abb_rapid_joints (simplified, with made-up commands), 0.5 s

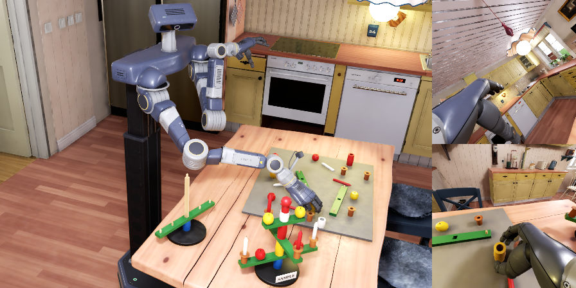R joints 20 64 -74 45 40 -38 76, 757 -136 54, 27 47 -84, 87 -50 0, 44, tips 15 18 124, 24 76 126, 6 77 125, -10 40 66, -22 39 60. L joints -49 66 9 131 -104 -81 -14, 338 300 479, 38 66 -64, -33 -55 -77, 96, tips 15 12 123, 21 -106 124, 4 -106 125, -13 -107 122, -28 -104 102. Torso joints 697. Base. Camera 984 -1628 1063, -35 81 -46, 91 42 4
T_ROB_R: MoveAbsJ [19.8,64.5,-74.1,44.5,39.8,-37.9,76.0], v10, fine, tool0;
T_ROB_R: g_MoveTo 43.6;
T_ROB_R: Set_thumb [14.9,17.5,124.2];
T_ROB_R: Set_index [24.1,75.8,125.6];
T_ROB_R: Set_middle [6.0,76.6,124.9];
T_ROB_R: Set_ring [-10.2,40.2,66.0];
T_ROB_R: Set_little [-21.7,39.0,59.6];
T_ROB_L: MoveAbsJ [-49.5,65.8,8.6,131.0,-103.9,-81.1,-14.1], v10, fine, tool0;
T_ROB_L: g_MoveTo 96.0;
T_ROB_L: Set_thumb [15.1,12.0,123.1];
T_ROB_L: Set_index [21.1,-105.7,124.2];
T_ROB_L: Set_middle [4.0,-106.2,125.3];
T_ROB_L: Set_ring [-12.5,-106.9,121.5];
T_ROB_L: Set_little [-28.1,-104.4,102.2];
Set_torso [697.3];
Set_base [0.0,0.0,0.0];

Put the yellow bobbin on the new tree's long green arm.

T_ROB_R: MoveAbsJ [18.5,63.9,-74.0,42.5,39.3,-36.5,76.1], v20, fine, tool0;
T_ROB_R: g_MoveTo 32.5;
T_ROB_R: Set_thumb [14.9,25.5,124.2];
T_ROB_R: Set_index [24.1,66.7,125.6];
T_ROB_R: Set_middle [6.0,69.0,124.9];
T_ROB_R: Set_ring [-10.3,40.1,65.4];
T_ROB_R: Set_little [-21.7,39.6,58.9];
T_ROB_L: MoveAbsJ [-49.5,65.7,8.6,131.1,-103.9,-81.1,-14.0], v10, fine, tool0;
Set_base [0.0,0.1,0.0];
